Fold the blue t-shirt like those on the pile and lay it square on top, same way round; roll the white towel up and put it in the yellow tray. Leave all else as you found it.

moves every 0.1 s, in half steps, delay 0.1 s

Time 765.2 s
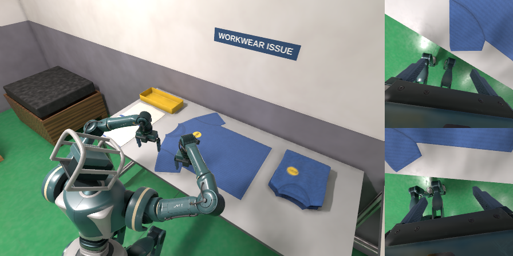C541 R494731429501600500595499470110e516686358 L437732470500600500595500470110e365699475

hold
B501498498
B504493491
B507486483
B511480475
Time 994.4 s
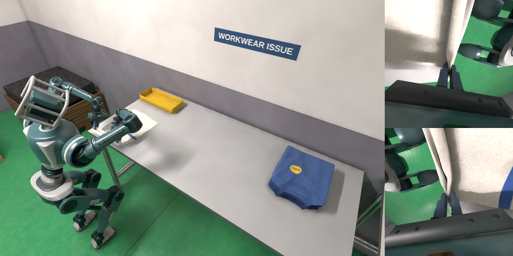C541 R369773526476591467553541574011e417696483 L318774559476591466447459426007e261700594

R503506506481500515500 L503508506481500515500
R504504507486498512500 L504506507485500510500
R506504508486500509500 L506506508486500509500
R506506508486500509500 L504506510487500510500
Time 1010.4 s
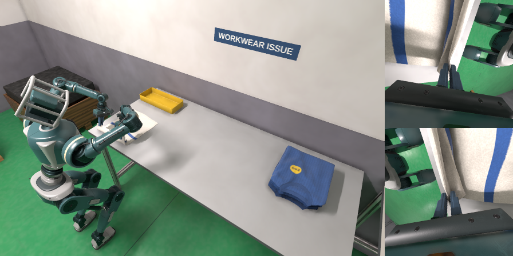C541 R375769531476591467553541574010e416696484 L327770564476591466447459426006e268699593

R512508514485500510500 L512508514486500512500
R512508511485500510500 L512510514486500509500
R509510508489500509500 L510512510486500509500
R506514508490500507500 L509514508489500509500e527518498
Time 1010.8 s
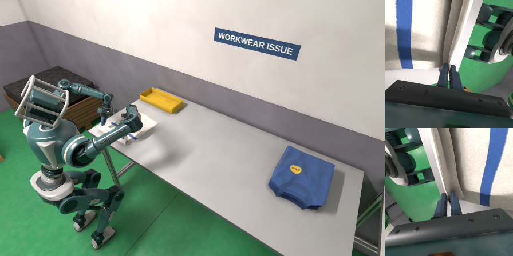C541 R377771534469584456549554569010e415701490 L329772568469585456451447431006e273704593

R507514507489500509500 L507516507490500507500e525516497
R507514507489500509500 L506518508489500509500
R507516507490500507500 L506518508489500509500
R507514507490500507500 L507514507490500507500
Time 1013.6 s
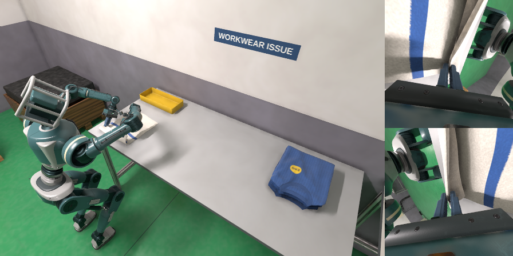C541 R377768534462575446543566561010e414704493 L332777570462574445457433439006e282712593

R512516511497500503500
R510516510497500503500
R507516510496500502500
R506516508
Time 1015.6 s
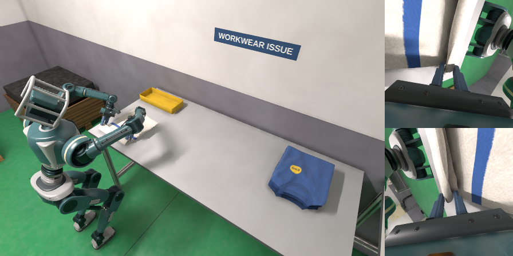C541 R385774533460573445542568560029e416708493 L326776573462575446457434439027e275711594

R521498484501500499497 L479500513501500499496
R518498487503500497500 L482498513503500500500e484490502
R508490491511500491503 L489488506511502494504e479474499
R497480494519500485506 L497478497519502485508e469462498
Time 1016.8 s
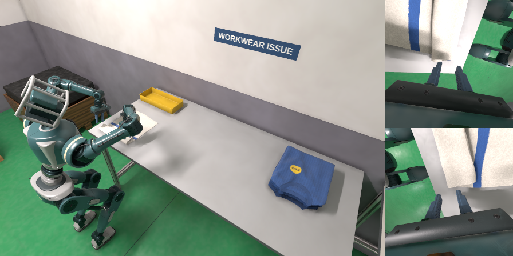C541 R384766531486597481556523579036e419693474 L324767571486597481443477421034e259694592

R485502505525500482500 L510500484522500483500
R485502505522500483503 L511500486522500483503
R485502505522500483500e490476490 L511500486524500484500
R483500506524500484505e489474492 L512500484524500484500
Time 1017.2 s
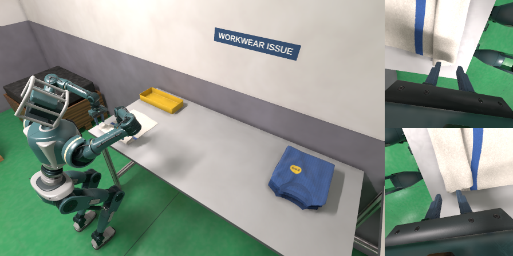C541 R380767532500600499558501582039e417688471 L326767568499600499442499419039e258689590

R483500506524500484500 L511500483524500481500
R485500505522500485500 L508500486522500483500
R490500502515500490500 L505500491513500490504
hold
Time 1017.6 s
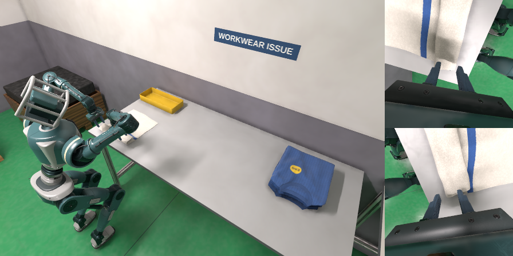C541 R377766532510598515557483580041e415685470 L328767565511599514443517420043e259685588

hold
hold
hold
B500496500
L500500500500500500503 B501489500
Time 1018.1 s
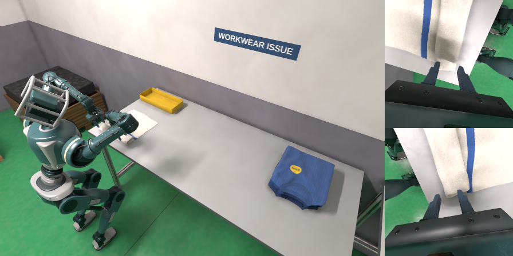C541 R377766532510598515557482580041e416685470 L328767565511599513443517420043e259685587

B503482500
L501500499501500501494 B504476500
B504471500
B505468500
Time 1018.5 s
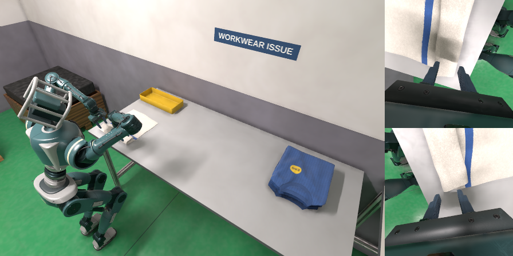C541 R383766529510598515557482580041e422685467 L334767561510598514443517420041e265685584

B505468500
L501500501 B505469500
B504472500
B504477500
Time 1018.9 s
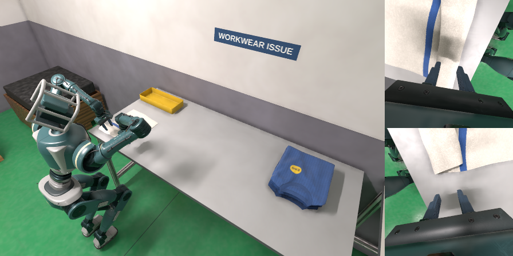C541 R396767523510598515557482580041e434685460 L347767555510598514443517420040e278685578

B503483500
B501490500
B503497500
B513500500
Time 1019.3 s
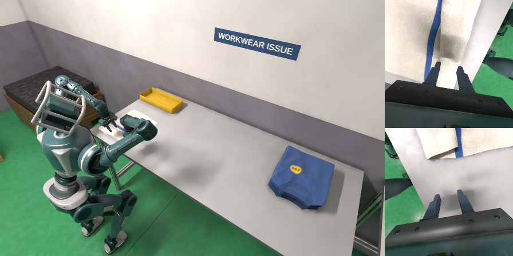C541 R403767519509598515557482580041e442685457 L355767552510598514443517420040e286685574

B527501500
B533500500
B527500500
B512500500
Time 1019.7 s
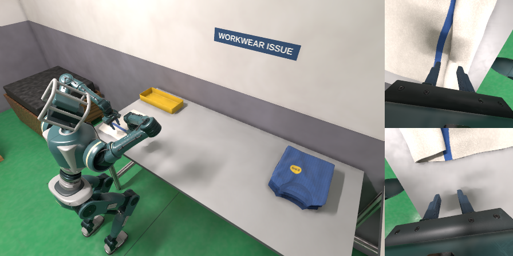C541 R408767527510598515557482580041e447685464 L360767560510598514443517420040e291685582

hold
hold
hold
hold
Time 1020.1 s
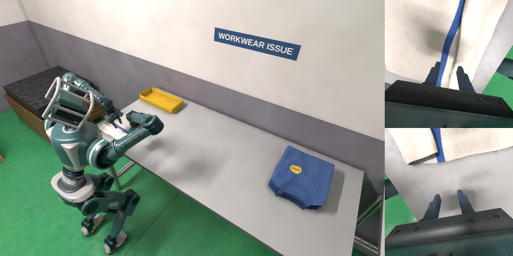C541 R410766530510598515557482580041e449685467 L361767562510598514443517420040e293685585

hold
R502498530499500501503 L502498530499500501500
R504498559494500503500 L503498561496500504503
R504498571493500504497 L502500574493500504500
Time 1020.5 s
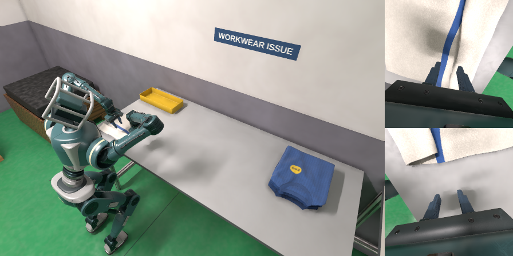C541 R410766532509599515557483580044e448685469 L362767564510599514443517420040e292686585

R506498569493500504500 L503498572494500503496
R507496568496500504497e481510554 L504496571496500504500
R506496569496500504500e479508551 L504498571496498504493
R506496569496500504500 L503498572496498504500
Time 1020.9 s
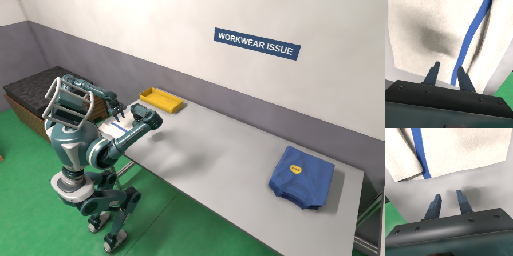C541 R411766547506599509557489581038e445687481 L363766580507599509442511419043e287691588

R506498569494500503500 L503498572494500503500e504510504
R513504570494500503500 L514504575494500503500
R520510575496500504497 L522510579496500504500
R526514577496500504507 L524514579496500504500
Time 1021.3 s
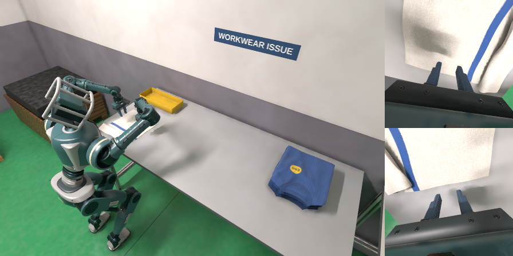C541 R413765563504600505558494582038e440691493 L364766596504600505442506418036e289694589

R524514579497500503500e465536560 L524512579497500503500
R523512577497500503500e458538562 L524512579497500503503
R523512572497500503500e455542559 L521512573497500503500
R515508545 L514508546499500501496
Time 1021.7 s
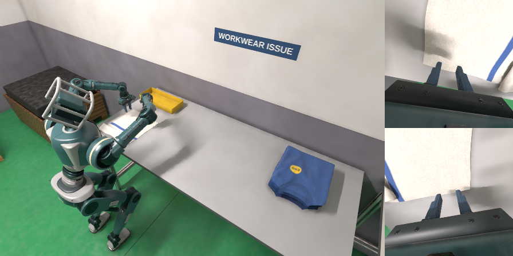C541 R418768580501600501558499582035e433700506 L370769613501600501442501418038e298700591

R505502515
hold
hold
hold
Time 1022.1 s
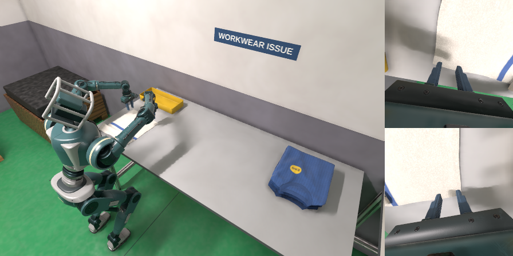C541 R420769585500600500558500582035e429704511 L371770619500600500442500419034e302703591

hold
hold
hold
R501516496500500500497 L501514501500500500497
R501530493 L503530503500500500495
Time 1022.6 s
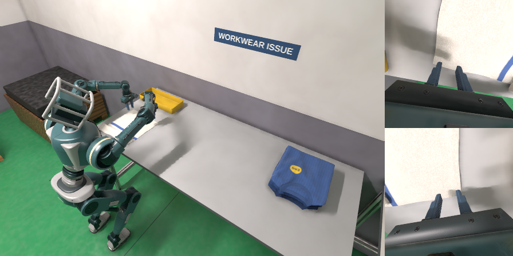C541 R420770585500600501558499582033e429704511 L372771619500600500442500418031e302703591

R503538491500500500497 L503538503
R501534493 L501534501
R501524496 L500524500
R500514500 L500514500
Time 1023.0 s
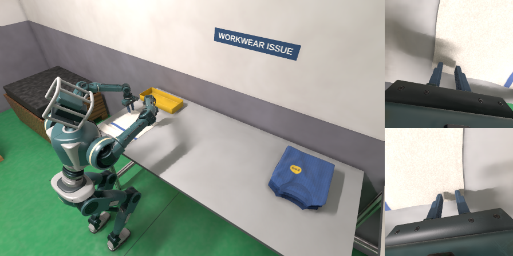C541 R420777584500600501558499582030e431707510 L372778619500600500442500418029e303706592

R500510500 L500510500e501498499
R499510499 L500510500
R499510499 L500508500
R500508500 L500508500
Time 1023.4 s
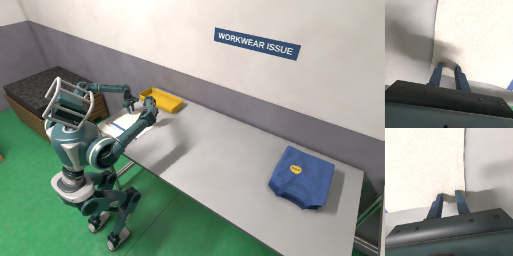C541 R420779584500600501558499582030e431708510 L372780620500600500442500418029e304707592

L500506500
R500504500497500500497
hold
R500502500500500500500
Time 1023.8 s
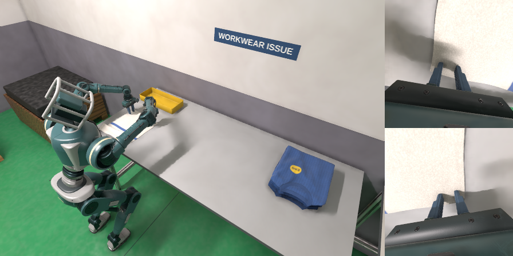C541 R420780584500600500558500582027e431709511 L372781620500600500442500418029e304707592

hold
hold
R500502500500500500497 L500502500500500500494
hold
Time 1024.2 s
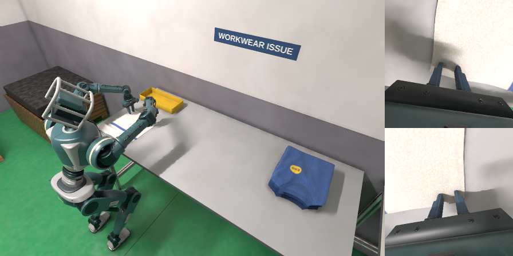C541 R420780584500600501558499582024e431709511 L372781620500600500442500418029e304707592

hold
hold
R500502500499500501497 L501502501500500500495
hold
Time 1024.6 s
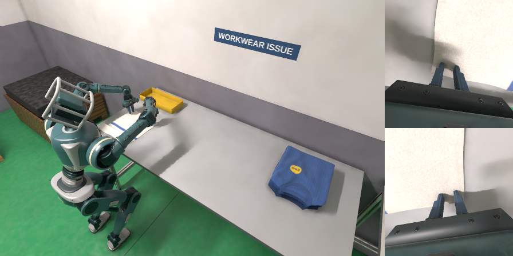C541 R420780584500600500558500582021e431709511 L372781620500600500442501418019e304707592

R500504500500500500497
hold
hold
R500502500500500500497 L500502500500500500495
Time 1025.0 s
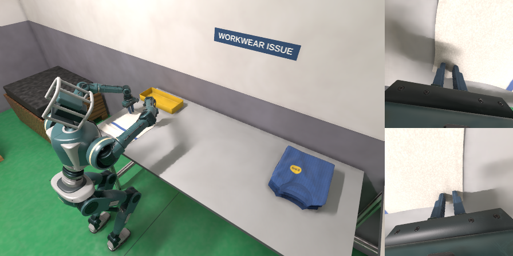C541 R420780584500600501558499582019e431709511 L372781620500600500442500418019e304707592

hold
R500502500499500501497 L499504501
hold
hold
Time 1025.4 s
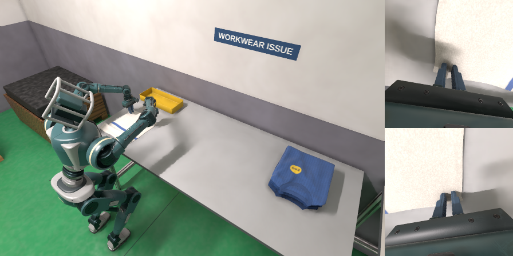C541 R420780584500600500558500582013e431709511 L372781619500600500442501418014e304707592

hold
R500504500500500500497 L500504500500500500496
hold
R500502500500500500497
hold
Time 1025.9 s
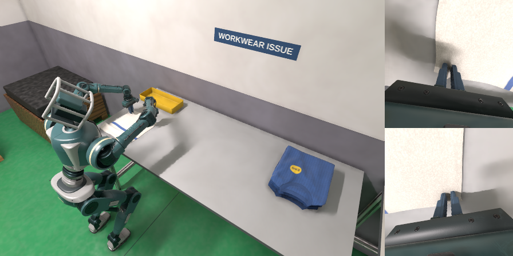C541 R420780584500600500558500582011e431709511 L372780619500600500442501418010e304707592

R500502500499500499497 L500504503500500500497
L500504503500500500497
R500502500500500500507
hold
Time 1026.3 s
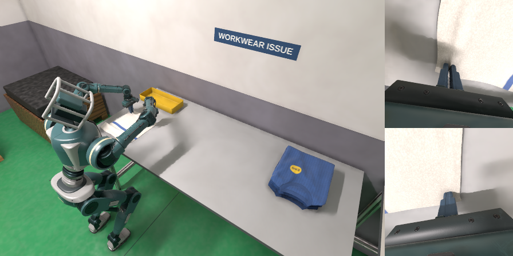C541 R420780584500600500558500582000e431709511 L372780620501600500442501418006e304707592

hold
hold
R500502500500500500497
hold
